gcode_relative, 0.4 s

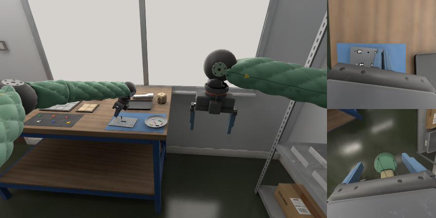R 639 -49 230, 0 0 -100, 0 -100 0, 110. L 981 479 29, 6 50 -86, 99 -11 0, 4. Camera 155 18 551, 86 17 -47, 19 -98 0

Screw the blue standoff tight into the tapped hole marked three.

T1 G91 G1 X-0.2 Y0.8 Z0.0
T2 G91 G1 X-2.0 Y1.6 Z-0.4 A-0.1 B0.4 C-47.0 S0.2
